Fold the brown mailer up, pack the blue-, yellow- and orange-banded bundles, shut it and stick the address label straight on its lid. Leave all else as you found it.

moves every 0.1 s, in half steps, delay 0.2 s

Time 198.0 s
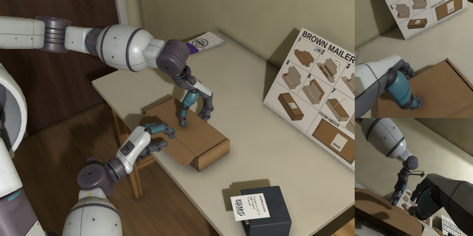C543 R476714455568550553539413531018t522539653i530577655m506577654e439701303 L498727491478593472426465443066t520486653i530399655m506399655e384664536

R484476541488502517500e494526543 L495518498502500499500
R481478540486502518500 L499514503499500503500
R481478538486500518500 L503504507494500510500
R482476537488500517500 L508494512489502514500
R483480535487500515500 L512486512486502518500
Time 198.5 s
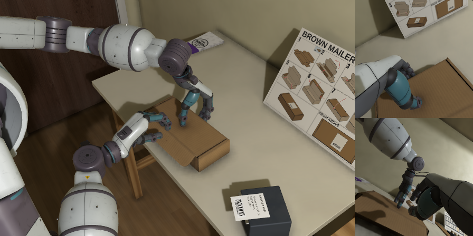C543 R472710463562562548549422538018t522539653i530577655m506577654e438706310 L498727492475592470427462443067t521486653i530399655m506398654e385664536

R483484530489500514500 L511486510486502518500t500499500
R488492517 L511492508488502517500t500501500
L507498505489500514500t500501500
L506500504489500514500
L506498504489500514500
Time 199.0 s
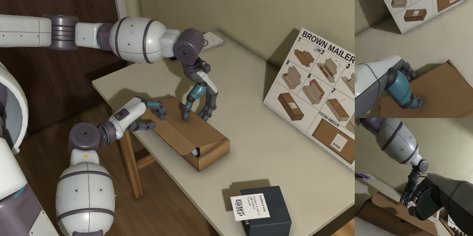C543 R469706470556572542557430543018t522539653i530577655m506577654e436711322 L500724494461583461433445450066t521485653i530399655m506399655e392661533

L506498504491500513500
L506500504491500513500
L504502503492500511500
R500502500 L503502501492500511500
hold
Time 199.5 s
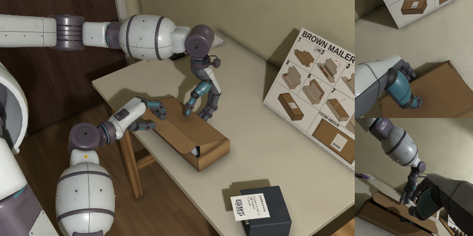C543 R469706470556572542557430543018t522539653i530577655m506577654e436711322 L501723495452574453441433455066t521485653i530399655m506399655e398660530

hold
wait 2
R500502500
R500504500 L500504500e501494502
hold
hold
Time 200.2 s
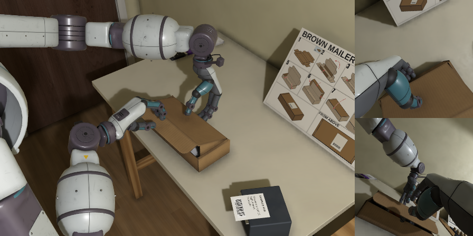C543 R469706470555572542557430543018t522539653i530577655m506577654e436711322 L501723495450571451443430457066t521485653i530399655m506399655e400659529

hold
R491516491508500489500e491496477 L497502499
R483528484517500476500e482490458
R479538479522498472500 L497502499498498501500
R484534485522498472500 L500498500
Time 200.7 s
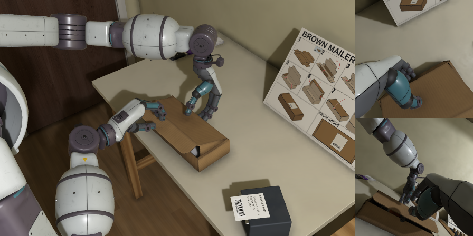C543 R468708469559568545554426541018t522539653i530577655m506577654e435711321 L501723495450571451443430457066t521485653i530399655m506399655e400658529

R492538493519498475500
R497540499518498478500
R504536505516498481500 L500500500501498502500
R510532506512500483500
R516518510509500487500
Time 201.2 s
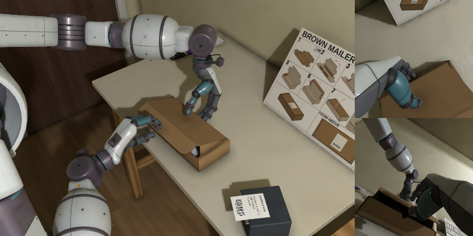C543 R466716467570545556535410527018t522539653i530577655m506577654e432709314 L501723495450571450443430457066t521485653i530399655m506399655e400659529

R519506516507500492500
R522496518
R523492520501500497500
R518488514
R511484508500500500500
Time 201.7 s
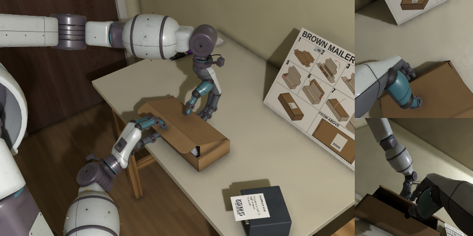C543 R471718470574535558528406521018t522539653i530577655m506577654e435710318 L501723495450571450444430456066t521485653i530399655m506399655e400658529

R506478504
R505472502499500503500
R506470504
R507472505497500504500
R508472507497500504500
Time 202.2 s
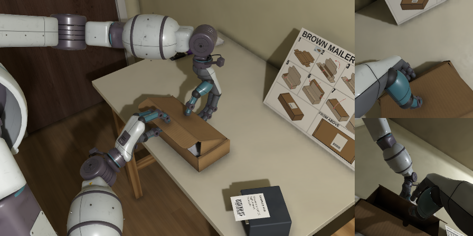C543 R473713472573535558528406522018t522539653i530577655m506577654e436710320 L501723495450571450444430456066t521485653i530399655m506399655e400659529

R508472507497500504500
R507476505495500504500e509500505
R504482503495500507500
R495492494492500511500 L497504499t500499500
R485496487489500514500t500502500
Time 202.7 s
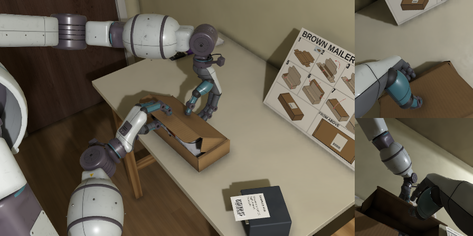C543 R475707474572540557531408525019t521538653i530577655m506577654e437710320 L501723495450571450444429456066t521486653i530399655m506399655e401658529

R478500482484500519500t500503500
R479502484484500521500
R486502489484500521500 L500500500
R494502496484500521500
R498500501483500524500t500499500e510504515
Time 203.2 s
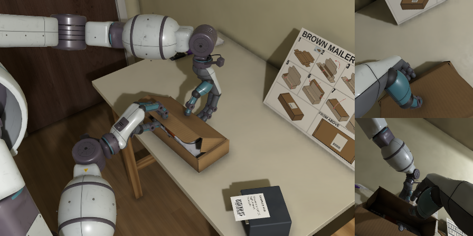C543 R471707470565556551544417535017t521540653i530577655m506577654e434710318 L501723495450571450444430456065t522485653i530399655m506399655e400659529

R501502502483500524500
R501500502487500515500
hold
hold
hold
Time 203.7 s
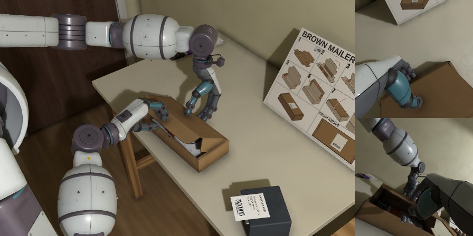C543 R470708470555572543557430544017t521539653i530577655m506577654e435711321 L501723495450571450444429456065t522485653i530399655m506399655e400659529

hold
hold
L500498500t500501501
hold
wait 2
Lt500499499
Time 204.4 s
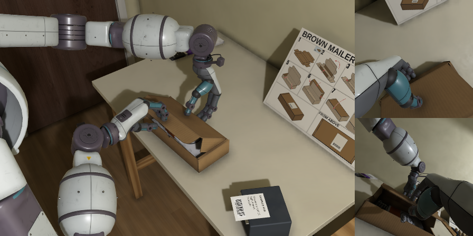C543 R470708470555572543557430544018t521539653i530577655m506577654e435711321 L501723495450571450444430456066t521485654i530399655m506399655e400659529

hold
R498500496 L500500500498500501500
R495502494500498500500 L497500499495498504500
R494504492500496500500 L497500499495498507500
R495508494 L497500499496498506500
R498514496502498499500 L499498498497498504500
R503522501505500496500
R504528503505500493500
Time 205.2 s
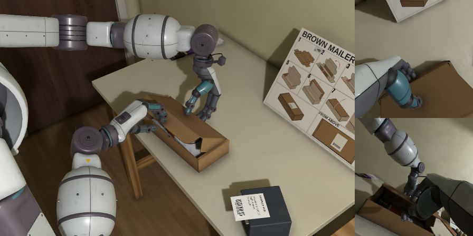C543 R469708469554572544556430545018t521539653i530577655m506577654e436710319 L500723494448568447447426457065t522485653i530399655m506399655e401659529

R504530505507500492500
R507530505506500490500m500500501
R510526506508500489500
R511524508510500489500e500500500
R511520510512500488500
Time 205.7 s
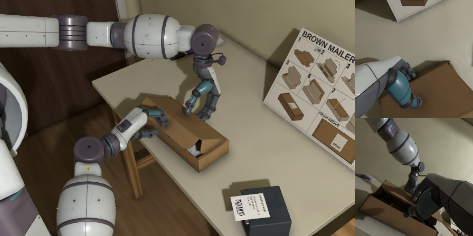C543 R470714469558566547552425542017t521539653i530577655m506576654e433710317 L500723494448567447448426458065t522485653i530399655m506399655e401659528

R511514508508500489500
R505510506m500502501
R504506505
Lm500502500
Rt500502499m500503502
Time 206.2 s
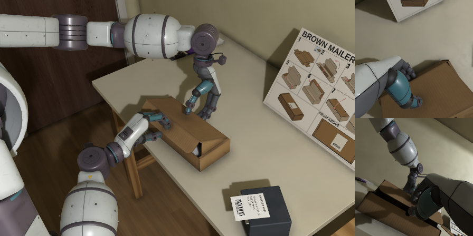C543 R472718471564558551545418536018t521538654i530577655m506575654e432711317 L500722494448567447448426457066t522485653i530399655m506398654e401659529

R504502505500500500500
R507502505504498498500t500503499i500499500m500504502 Lm500503500
R508502507505498496500
R510504506504498494500 L497502499
R511504508504498494500m500505502 Lm500504500
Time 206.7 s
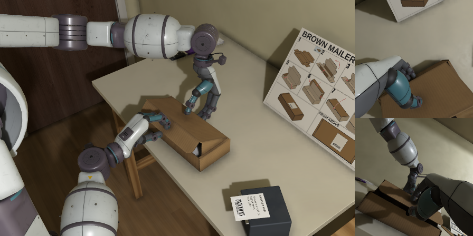C543 R472718471564557552544418536017t521538653i530577655m506575654e433710317 L500722494448567447448426457066t522485653i530399655m506397654e401659529

R511506508505498496500
R511506508505500496500
R511506508505500496500i500501500 Lm500505500
R511504510503500496500t500502500 Li499500500
R511504510501500497500t500500501 Lm500506500
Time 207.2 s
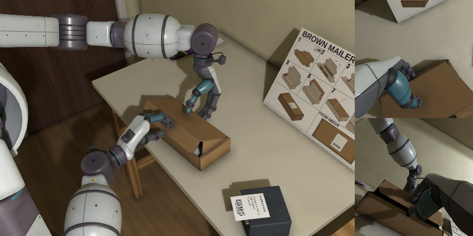C543 R474718472566551555539414533016t521540653i530575655m506576654e434710317 L501722495449568447447427457066t522485653i530399655m506397655e401659529

R511504510501500497500t500499500i499503500
Rm500505502 Lm500507499
R508504507t500499500
Ri500503501
Ri500503501 L496504497497500504500m500508499
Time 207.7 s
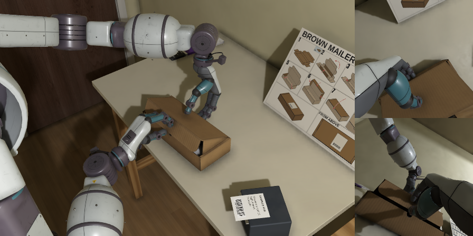C543 R475719473567548556537412531016t521540653i529575654m506576654e434710318 L501722495449568447447427457066t522485653i529399655m506397655e401659529

Ri501503501
L496502495
R508504507i501503502 L496502495m499508499
R511504508497500504500m499504502 Li501500499
R511504508 Lm499509499
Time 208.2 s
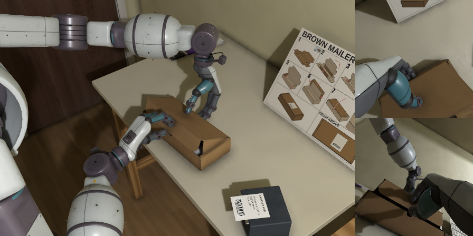C543 R475719473567548556537412531017t521539653i530576654m506577654e434711318 L501722495448568447447426458066t522485653i529399655m506397654e401659529

R511504508497502504500
R511506508497502504500i500504501 Lm500510499
R513506509495500504500m500502501 Li500500501
R514506511495500504500 Lm501511499
R514504511495500504500
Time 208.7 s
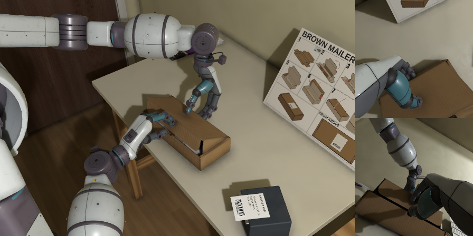C543 R475719474566550556539413531018t521539653i530576655m505578655e434711319 L501722495448568447447427458066t522485653i530399654m505397654e401659529

R514506511495502504500m500501501
R514506511 Lm500512499
R514508511495500504500 Li499501500
Rm500502501 Lm500513499
Ri500505501
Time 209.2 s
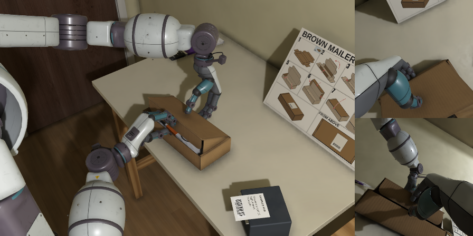C543 R477719475565553554541415533017t521539653i530576655m506577655e434711320 L501722495449568448447427457067t522485653i530398655m506397655e401659529

Lm500514498
R509504505
R509504505 L492504493499498503500i500502500m500514498
R508508503 L489504492503498496500m500515498
R505512502497500504500m500502500 L486504489507496492500
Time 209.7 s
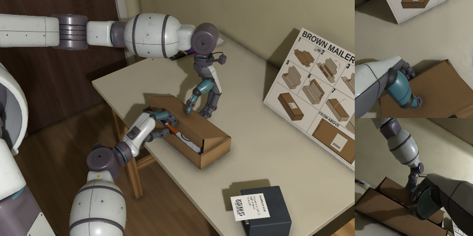C543 R477720475565554554541416534018t521539653i530577655m506577655e435711320 L501722495449568448447427457067t522485653i530398655m506397655e401658529

R505516502 L484504490508496489500
R505516502m500501500 L485504492508496489500
R505520502i501504501 L485506492509498491500m500515497
R508522503 L488506493507498492500m500515497
R508520503497500504500m500500501 L489506490505498493500m500516497
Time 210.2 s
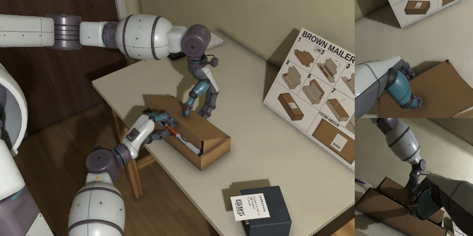C543 R476721474564554554542416535018t521539653i530577655m506578654e434711320 L500723494457577453440437451066t522485653i530399655m506397655e396660532

R506518504i500504501 L489506492505498493500
R503514501 L491506491506498495500
R501510497 L492506493505500496500t500501501
R495502489 L496506495503500496500m500515497
R488496484i500506501m500502501e501492484 L499506498505498496500
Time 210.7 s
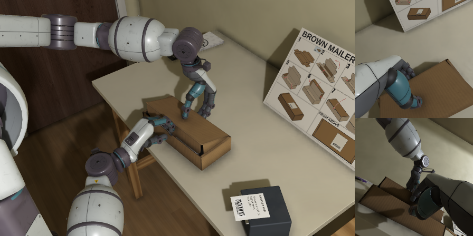C543 R475725473564555554542416535017t521539653i530576654m506576654e433711319 L499724494464584459435446446066t521485653i530399655m506399655e391661534

R485490478 L500504500506498495500t499498500
R489486477i500505501m500500499 L500504500505500493500t499496500i500499500m501506498
R495482471i500500501m500499499 L497508499507500492500
R506474466i500496500 L497512499508500489500t500496499m500499500e486502507
R520464457 L497516499512498488500m500494501e482504509
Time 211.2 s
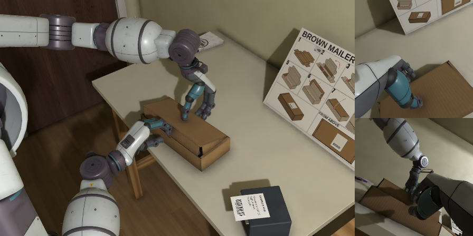C543 R472723468564556554543417536020t521539653i530581655m506577655e433709315 L500724494469587462433452444061t521488654i530400655m506412652e389661535

R529460453i500497499 L497518499511498486500t500494499m500489502
R530462457 L496520497513500485500m500489502
R525470468 L496520497513500485500t500493500
R516484481 L497516499508500489500t501493500
L498510501504500494500t501492500
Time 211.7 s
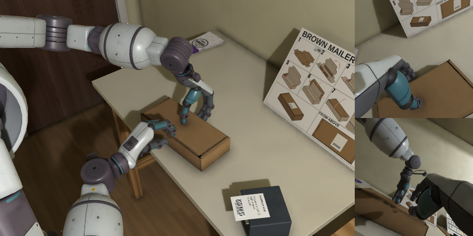C543 R477714458563556554543417536018t521539653i530577655m506577654e437703304 L499727494478593471429464440067t521488653i530399655m506401654e385662536

Lm500499500
Lt501491500
Lt502490500
hold
Lt502489500
R504498503 Lt502489500
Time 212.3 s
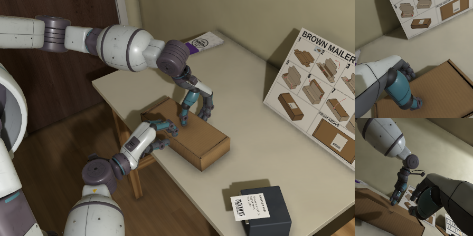C543 R478713456564556553543417536018t521539653i530577655m506577654e438701302 L499728494480594472428467439068t521488653i530399655m506399654e384663536

Lt502488500
hold
Lt502488500
Lt502487500
hold
R527492492495504504500t500497500i500503500m500503500e519490498 L502500504t501492500i500503500m500503500
R576476477491510513500t500495500i500505500m500505500e543478493 L501480506t501491500i500507500m500506501
R612462462489516519500e561468489 L503462510t500489500i500510500m500510501
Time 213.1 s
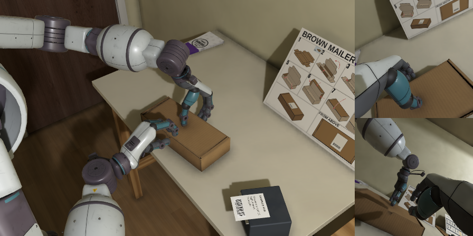C543 R479712456564556553543417536018t521539653i530577655m506577654e438701302 L499728494480594472428467440067t521487653i530399655m506399654e384663536

R621462451487520519500e565462487 L503452510t500500499i500501500m499500500
R608468444487522519500e559460485 L497456508t500493499i500504499m500502499
R595470439488522517500e548462484 L493460508502502499500t500501500i500502500m500502500
R581482437490522511500e533468482 L488474508501506497500t500497500i500505500m500505500
R569488440493522508500e521478483 L485478511502510495500t500498500m500505500
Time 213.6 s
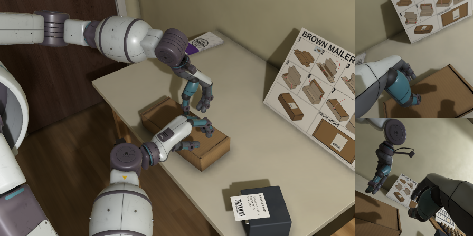C543 R505704445561570538560428535027t521534653i530582655m506582654e452694299 L499718496482595473427469439050t522476653i530407654m506405654e383660539

R551496436496524502500e501484479 L485476514504516489500t500492499i500505499m500502499
R529506422498526496500e478488468 L482478513505522487500t500500501i500501500m500501500
R503518403499528494500e455488453 L476480514506530484500t500501500
R480526388502530490500e440484440 L472482516506534480500t500495500i500504500m500503500
R463534380503528488500e431480435 L470482516507540477500t500499500i500499500m500501500
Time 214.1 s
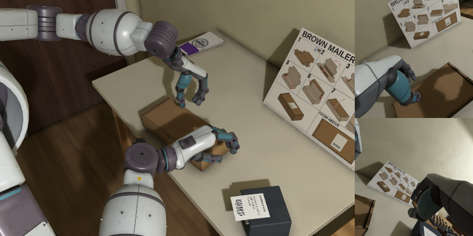C543 R519703426564573523569432525027t521534653i530582655m506582654e455687292 L496712499486597479417477449041t522473653i530412654m506410654e377656543

R455538382502528486500e426480438 L466486516508544474500
R454540395500524487500e432484451 L464490517509546472500t500503500
R461534419499520489500e445488464 L465490519508548470500
R471538443499514494500 L463498520509550472500t500501500
R486530471500508496500 L466496521509550472500
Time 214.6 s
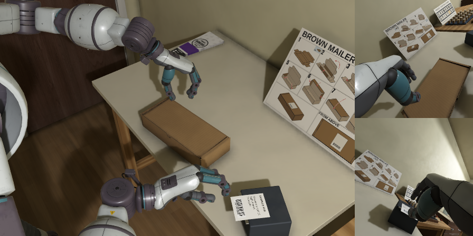C543 R510711398574566511566425508028t521534653i530582655m506582654e440681277 L488708504502599490402500482041t521472653i530411654m506411654e358653550

R496530491 L465500519509548472500
R504528503 L464502517507548472500e433456519
R512528512 L470502516505536478500
R524530522 L485500511501518488500
R524526522
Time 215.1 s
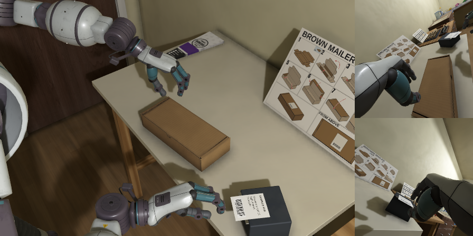C543 R508718393576564507564423505028t521534653i530582655m506582654e434681274 L480707508522597494406523525042t521473653i530411654m506411654e339646555

R515514513
R504504505500500500500
hold
R497500499
hold
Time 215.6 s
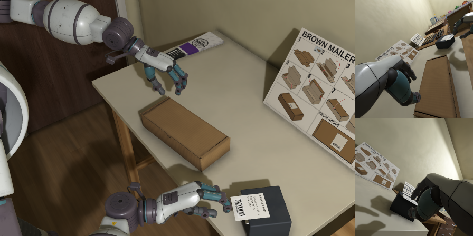C543 R512722397576564507564423505028t521534653i530582655m506582654e434686279 L479707509524597492408526529042t521473653i530411654m506411654e336643556

hold
hold
R499502498
hold
hold
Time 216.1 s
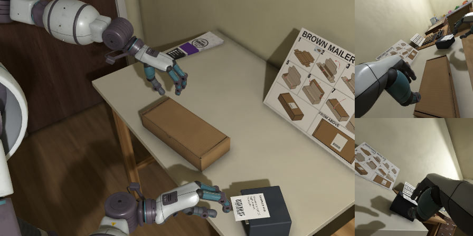C543 R512722397576564507564423505028t521534653i530582655m506582654e434686279 L479707509524597492408526529042t521473653i530411654m506411654e336643556

hold
R512500501e512498501
R524500500e519496502
R531500501e520496504
R531500501
R529500501
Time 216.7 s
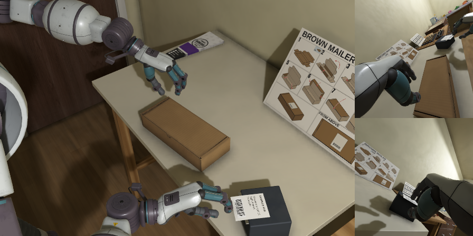C543 R514722396576564507564423505028t521534653i530582655m506582654e435685279 L479707509524597492408525529042t521473653i530411654m506411654e336643556

R529502500
R529500501
R529500501
R518500500
R506500499
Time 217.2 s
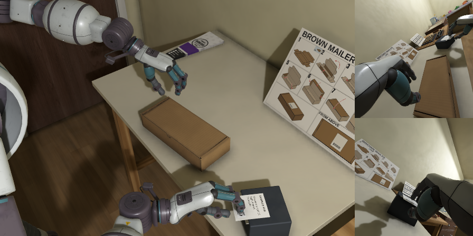C543 R521722396576564507564423505028t521534653i530582655m506582654e439685280 L479707509524597492408526529042t521473653i530411654m506411654e336643556

hold
R500500500
hold
Rt500505500i500496500m500497500
Rt500507500i500494500m500495500
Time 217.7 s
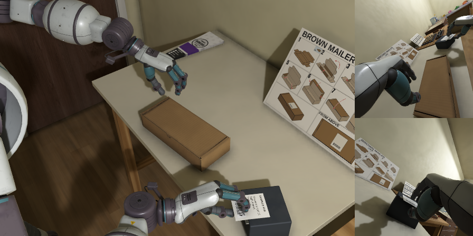C543 R524722397576564507564423505028t521534653i530582655m506582654e440685280 L479707509524597492408526529042t521473653i530411654m506411654e336643556

hold
Rt500505500i500494500m500495500
Rt500505500i500494500m500495500
Rt500505500i500494500m500495500
Rt500505500i500494500m500495500
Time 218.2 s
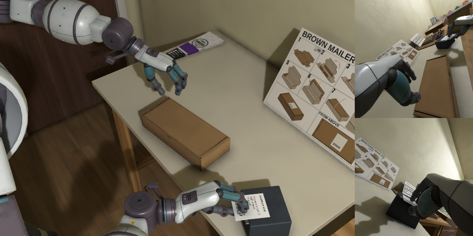C543 R524722397576564507564423505014t521542653i530575655m506576654e440685280 L479707509524597492408526529042t521473653i530411654m506411654e336643556

Rt500505500i500494500m500495500
Rt500501500i500499499m500495500
Rt500504498i500496498m500499499
Rt501510497i499492497m500498498
Rt502516494i499488496m500496497
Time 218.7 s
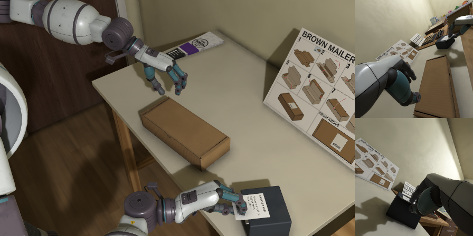C543 R524722397577564507564423505004t521546654i530570655m506570655e440685280 L479707509524597492408526529042t521473653i530411654m506411654e336643556

Rt502515495i499487496m500494498
R500502500
Rt502511496i500487495m501495498
R500502500
R499500498
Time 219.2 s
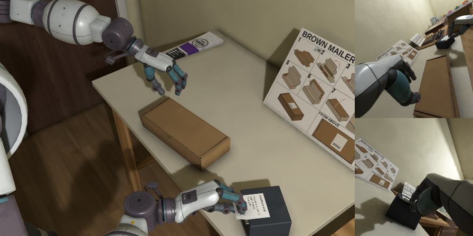C543 R524721397577564507564423505000t521551652i530569655m505569654e440685280 L479707509524597492408526529042t521473653i530411654m506411654e336643556

R497498499
R496496500t501511496 L501498502
R496494500
R494492501
hold
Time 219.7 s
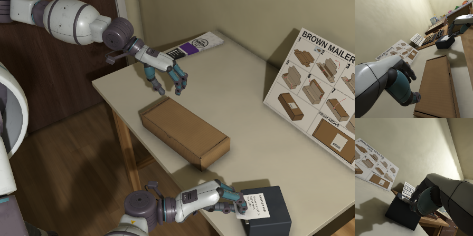C543 R524721396577564507564423505000t522551652i531568655m506569654e440684280 L479707509524597492408525529042t521473653i530411654m506411654e336643556

R496496500
hold
hold
hold
R490482494e504488489
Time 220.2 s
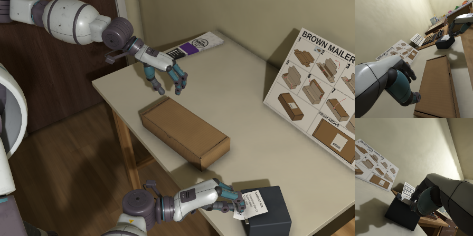C543 R523720396576564507564423505000t522552652i531566654m506569654e440684280 L479707509524597492408526529042t521473653i530411654m506411654e336643556

R478466486e504478480
R471458490t501505499i499494498m500497498e502480481
R472464498t501506498i499492497m500496498e497490490
R477468509t501508498
R478470519t501505498i499494497m500497498
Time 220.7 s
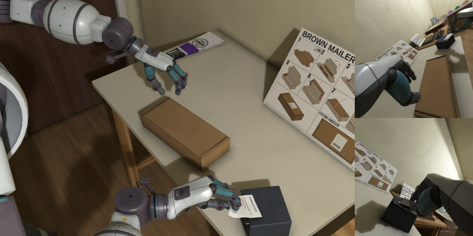C543 R519714395576564507564423505000t521551652i530566654m506569654e440681277 L479707509524597492408526529042t521473653i530411654m506411654e336643556

R472476540
R466474563e487556553
R457476585i500494498m500497499e484576578
R451478601e479586599
R446484614e474590617
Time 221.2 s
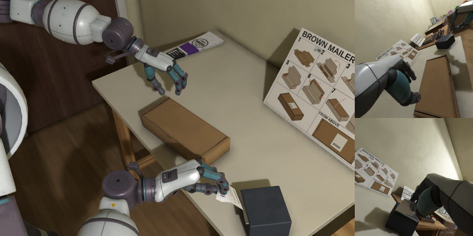C543 R512706404576564507564423505000t521551652i530566654m506569653e438687282 L479707509524597492408526529042t521473653i530411654m506411654e336643556

R447486621t501508498i499493498e475582623
R449494620500494500500t501507498i499494498e479566614
R450498617501486497500e489546594
R452502614502468495500t502509497i500493497m500496498e513518551
R456504612505452493500t502510497i500492497e538496515
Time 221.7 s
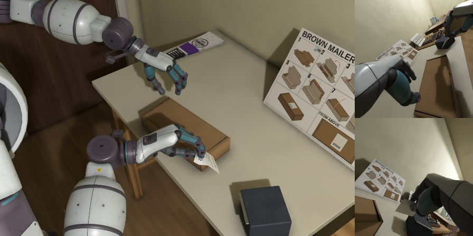C543 R498703434577564508563423507000t521551652i529566654m506568653e432708311 L479707509524597492408526529042t521473653i530411654m506411654e336643556

R461508603505444493500t502511496i500491496e559478489
R465508594506440490500e569470482
R473508586506440490500m501495498e575464480
R479514577505446493500e572464483
R491514555505462496500
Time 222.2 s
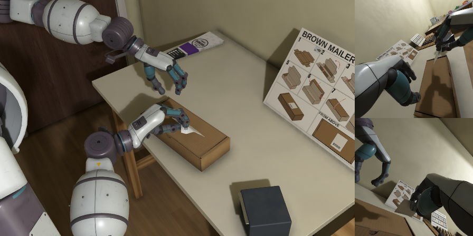C543 R488703462572557540550418528000t521551652i530565654m505568653e441708318 L479707509524597492408526529042t521473653i530411654m506411654e336642556

R503522530502478499500
R506536513
R509546505t501508497i499493497m500496498
R506558504t501506498i499494498m500497498
R505562502e492506502
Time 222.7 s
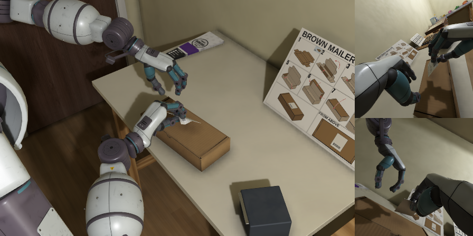C543 R486709473562554556540416537000t522551652i530565654m506568653e451704317 L479707509524597492408526529042t521473653i530411654m506411654e336643556

R503542501e496504502
R500516500m500497499e501500502
Rt501507498
Rt501506499
hold
